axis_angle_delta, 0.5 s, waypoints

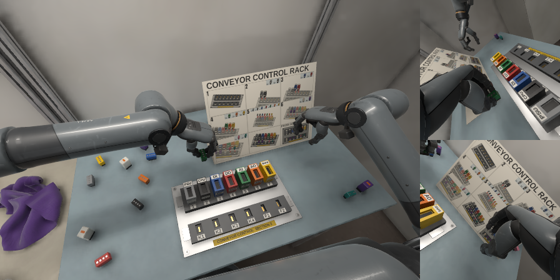R 451 -404 1019, 0 -1 -100, 93 36 -1, 37, tips 17 20 124, 26 74 124, 6 74 125, -13 40 67. L 455 -60 1011, 1 -2 -100, -2 100 -2, 11, tips 16 -34 123, 25 -63 124, 6 -62 125, -13 -42 57. Base. Camera 123 -15 1502, 61 -13 -79, -20 -98 0

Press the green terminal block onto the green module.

right position: 0.0 0.0 0.0; rotation: -0.71 -0.05 0.70 0.2; gripper: 3.7; thumb: 0.0 0.0 0.0; index: 0.0 -0.1 0.0; middle: 0.0 0.0 0.0; ring: 0.0 0.0 0.0
left position: -7.2 -10.6 -0.5; rotation: 0.86 0.20 -0.47 1.0; gripper: 0.0; thumb: 0.7 -4.1 -2.2; index: -0.2 2.2 -0.9; middle: 0.0 2.2 -1.2; ring: 0.0 0.1 0.0
base: 0.0 0.0 0.0
